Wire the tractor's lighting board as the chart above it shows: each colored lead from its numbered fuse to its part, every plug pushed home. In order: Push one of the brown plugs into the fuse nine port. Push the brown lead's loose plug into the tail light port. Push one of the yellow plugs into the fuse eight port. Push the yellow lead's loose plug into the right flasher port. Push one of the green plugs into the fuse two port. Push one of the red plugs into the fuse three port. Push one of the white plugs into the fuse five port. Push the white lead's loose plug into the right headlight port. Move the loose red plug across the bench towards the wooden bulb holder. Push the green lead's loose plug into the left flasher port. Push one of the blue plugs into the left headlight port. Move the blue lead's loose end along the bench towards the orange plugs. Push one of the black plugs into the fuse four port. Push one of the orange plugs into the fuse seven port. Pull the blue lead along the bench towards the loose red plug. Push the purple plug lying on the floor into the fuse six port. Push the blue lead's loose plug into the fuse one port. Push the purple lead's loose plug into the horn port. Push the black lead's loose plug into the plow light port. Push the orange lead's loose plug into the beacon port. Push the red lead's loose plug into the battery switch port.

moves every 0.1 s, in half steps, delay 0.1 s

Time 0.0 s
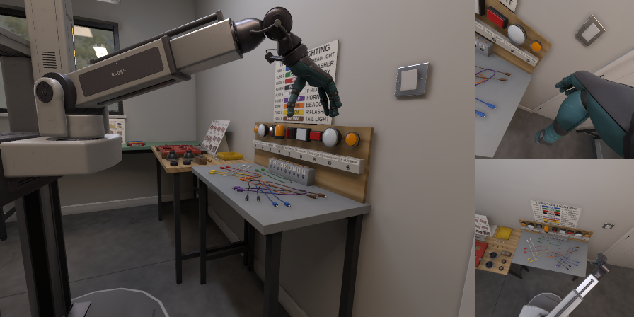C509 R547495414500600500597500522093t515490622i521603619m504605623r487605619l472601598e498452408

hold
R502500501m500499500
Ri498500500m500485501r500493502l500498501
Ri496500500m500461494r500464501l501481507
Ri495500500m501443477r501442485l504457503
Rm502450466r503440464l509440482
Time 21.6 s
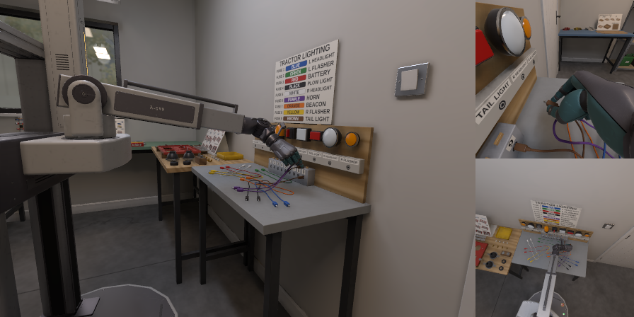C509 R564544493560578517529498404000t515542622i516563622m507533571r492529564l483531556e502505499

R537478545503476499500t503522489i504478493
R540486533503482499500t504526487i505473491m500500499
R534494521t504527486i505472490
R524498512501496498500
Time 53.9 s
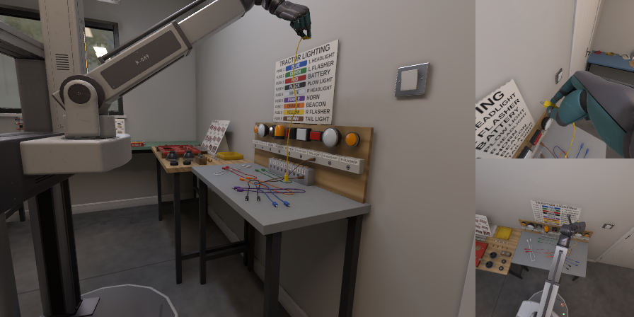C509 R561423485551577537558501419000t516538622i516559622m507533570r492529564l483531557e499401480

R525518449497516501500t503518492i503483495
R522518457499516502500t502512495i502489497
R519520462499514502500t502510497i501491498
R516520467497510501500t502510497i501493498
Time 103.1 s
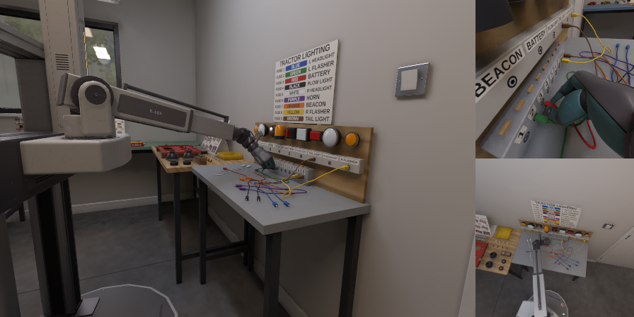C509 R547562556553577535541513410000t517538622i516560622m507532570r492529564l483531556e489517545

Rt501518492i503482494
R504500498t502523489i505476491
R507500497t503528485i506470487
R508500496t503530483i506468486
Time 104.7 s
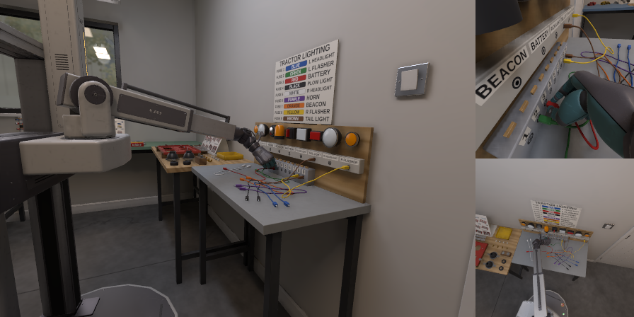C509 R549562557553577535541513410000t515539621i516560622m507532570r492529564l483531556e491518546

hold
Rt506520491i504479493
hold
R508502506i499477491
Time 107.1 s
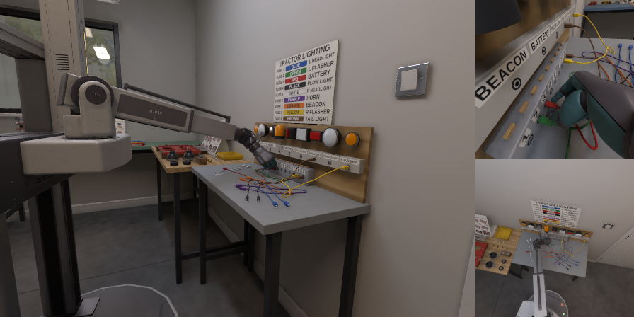C509 R548561557553577536541513410000t511534621i515564622m507532570r493529565l483531557e490517545

R445460508497492498500i500503500m500501508r499500505l500501507
R431460525492486497500t503498501m500500508r499502509l500501509
R428470545491484496500t502497500i500502500m500501506
R432482562492482494500t501497500r500502506l500501504
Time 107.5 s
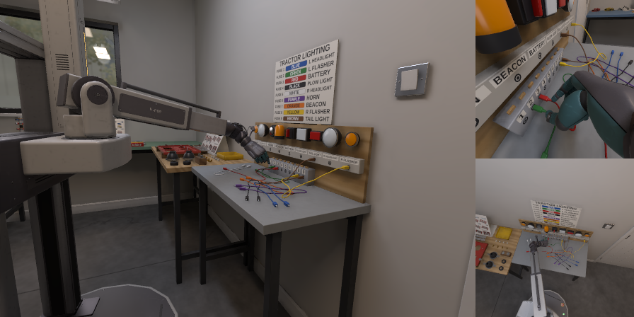C509 R536554560552577536548509413006t514529622i515566622m507533580r492530574l482532565e480512546

R436494575492482494500m500501503l500501502
R441502578492482494500m499501503r500500501l500501502
R445510583491480496500l500500503
R447514583489480495500m500501502
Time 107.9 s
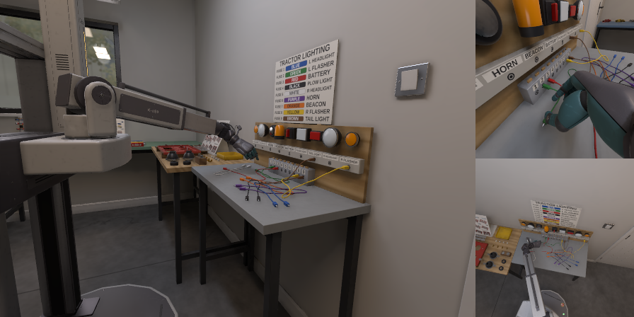C509 R521554578550578538561500421010t515527622i515569623m506535585r492531578l482533569e463513559

R450518579490480493500m500501501
R453522575492480494500m500501501
R459524562493482495500
R469526544495486497500
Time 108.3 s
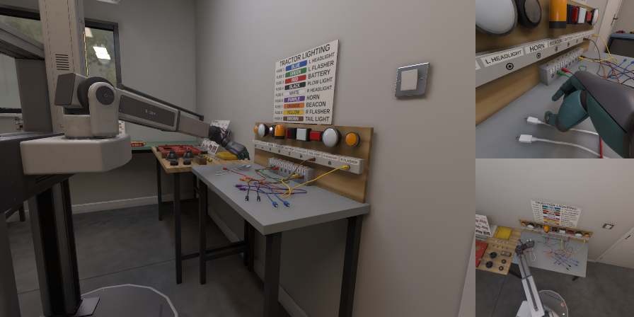C509 R511557593549578539570492429011t515527622i515569623m506536587r492531578l482532570e455517568

R481526523497490498500
R490522510497494501500
hold
R501504498
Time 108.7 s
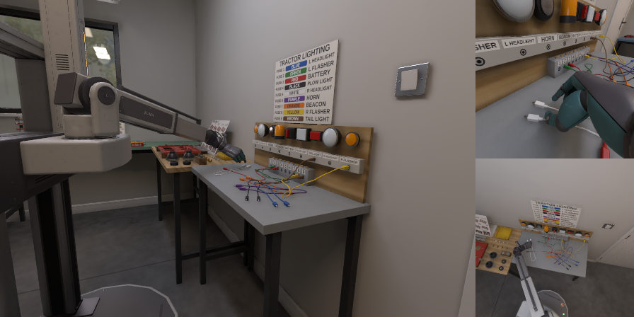C509 R507563598547579540574489434011t515527622i515569623m506536587r492531578l482532570e451522572

hold
hold
R523504506500498500500
R543510515501496498500t501501500
R547518516501496498500t500505500i500497500
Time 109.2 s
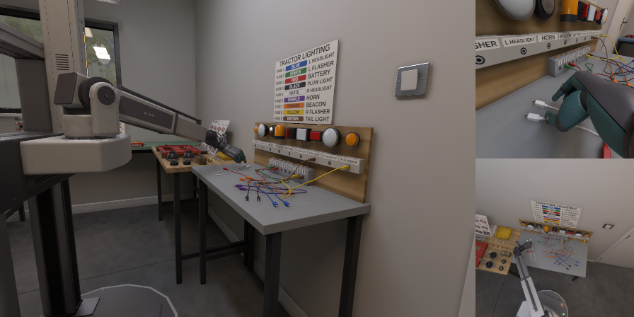C509 R508563598547579540574489434011t515527622i515569623m506536587r492531578l482532570e452523572

R536524511500496500500
R523528506t500504500i500497500
R512526504t500504500i500496499
R506518502t500504500i501495499
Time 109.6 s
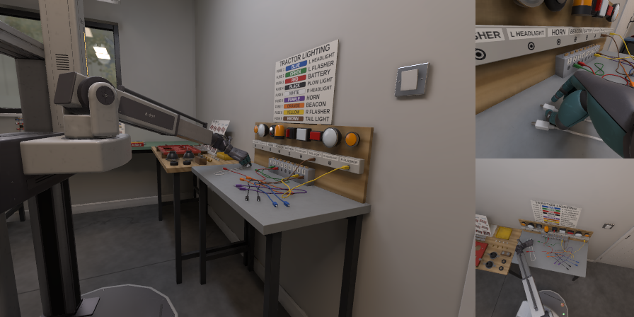C509 R516568601546578541576489436005t515531622i515566623m506536587r492531578l482532570e459527575

Ri500498500
R502508497t499502501i500502501
Rt498502500
R504506498500500500500t497503501i500498500
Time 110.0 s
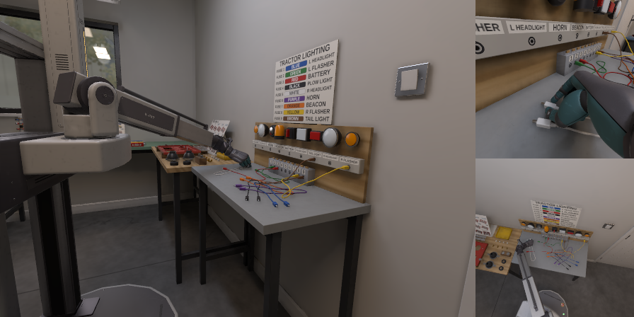C509 R516570602546578542576489436000t518536622i516563622m506536587r492531578l482532570e459529575

R503504499t497503500i501496499
Ri501495499
Rt497505498i501494499
Rt499519491i503481494m500499497r500499496l501500497
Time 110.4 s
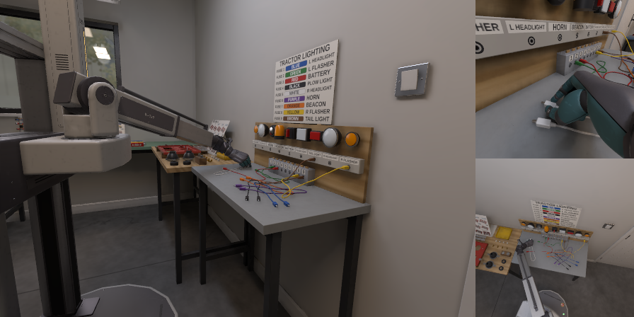C509 R516570602547578542576489436000t518538622i516562622m506536587r492531578l482532570e459529575

Rt502530483i506468487m500498496l501499496
R502500497t502532480i506466484m500498496r500499496l502499496
R501490496t502531481m500498496r500499496l502499496
R497476493t501528485i506470487m501498496r500499496l502500496
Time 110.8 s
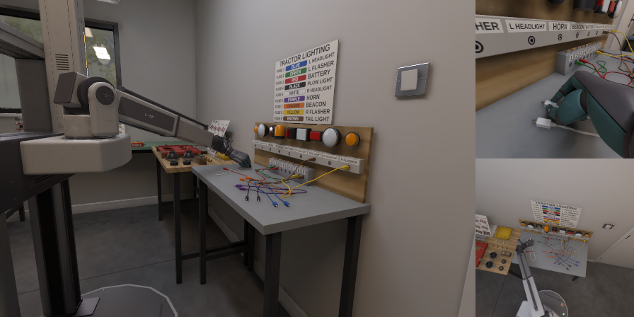C509 R517570602547578542576489436000t519540621i516561622m506534583r492530575l483531566e459529575

R492454490t500520490i504478492m501499496r500499496l501499496
R488434486502502501500t498512495i502487496m500499496r500499496l500499496
R481414482503506499500t499511496i502488497m500499496r500499496l500499496
R477402477503510499500m500499496r500499496
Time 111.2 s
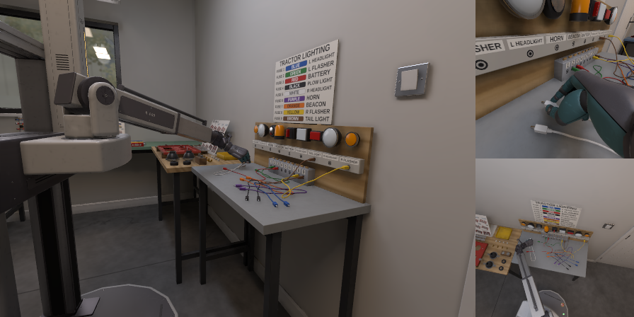C509 R515561600546578542576489436000t518540621i516561622m507533579r492529571l484530561e458522573

R475396473503512499500t501515493i503483495m500499496r500499496l500501498
R473398472506512499500t501518492i503483495m500499496r500500496
R470400469506514499500t501521491i503481494m500499496l500501499
R466402464506518499500i503480493m500500497r500500497
